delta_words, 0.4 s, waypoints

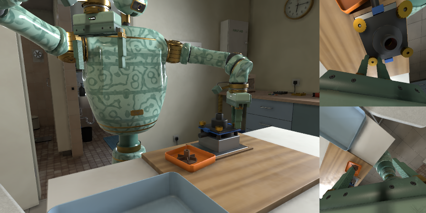R -155 -28 519, 0 100 0, -97 0 23, 110. L 284 193 711, 0 100 0, 3 0 100, 24. Base. Camera 309, 0 17 99, 100 2 0

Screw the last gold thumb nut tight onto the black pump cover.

R right 0 L right 0 cw 8 close 24 B500500500
